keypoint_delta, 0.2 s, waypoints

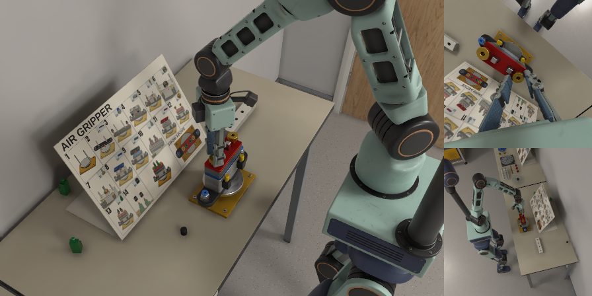R -5 866 820, 0 100 0, 37 0 -93, 33. Base. Camera 1054, 1 72 69, 100 -1 0

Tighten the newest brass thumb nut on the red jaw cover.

R500500500479500485521500515 B500500500
